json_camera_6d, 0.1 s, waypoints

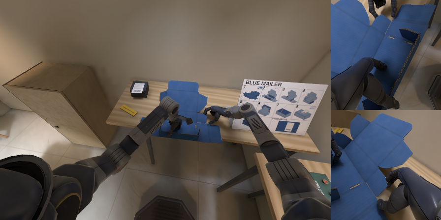R 272 57 802, -38 64 67, -41 -76 50, 41, tips 15 19 124, 24 75 126, 6 74 125, -10 40 67, -22 39 59. L 48 124 730, -21 83 51, -56 33 -76, 91, tips 16 8 124, 24 -99 126, 6 -98 125, -10 -40 65, -21 -39 58. Base. Camera 666, 0 -66 -75
{"right": {"position": [0.272, 0.057, 0.802], "rotation": [-0.831, 0.083, -0.550, -0.408, -0.763, 0.501], "gripper": 0.041, "thumb": [0.015, 0.019, 0.124], "index": [0.024, 0.075, 0.126], "middle": [0.006, 0.074, 0.125], "ring": [-0.010, 0.040, 0.067], "little": [-0.022, 0.039, 0.059]}, "left": {"position": [0.048, 0.124, 0.730], "rotation": [0.803, 0.448, -0.393, -0.557, 0.329, -0.762], "gripper": 0.091, "thumb": [0.016, 0.008, 0.124], "index": [0.024, -0.099, 0.126], "middle": [0.006, -0.098, 0.125], "ring": [-0.010, -0.040, 0.065], "little": [-0.021, -0.039, 0.058]}, "base": [0.000, 0.000, 0.000]}

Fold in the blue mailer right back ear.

{"right": {"position": [0.272, 0.061, 0.792], "rotation": [-0.794, 0.108, -0.598, -0.457, -0.755, 0.470], "gripper": 0.040, "thumb": [0.015, 0.019, 0.124], "index": [0.024, 0.075, 0.126], "middle": [0.006, 0.076, 0.125], "ring": [-0.010, 0.040, 0.066], "little": [-0.021, 0.040, 0.059]}, "left": {"position": [0.045, 0.131, 0.735], "rotation": [0.798, 0.452, -0.399, -0.558, 0.302, -0.773], "gripper": 0.089, "thumb": [0.015, 0.004, 0.125], "index": [0.024, -0.101, 0.126], "middle": [0.006, -0.099, 0.125], "ring": [-0.010, -0.040, 0.065], "little": [-0.021, -0.039, 0.057]}, "base": [0.001, 0.000, 0.000]}
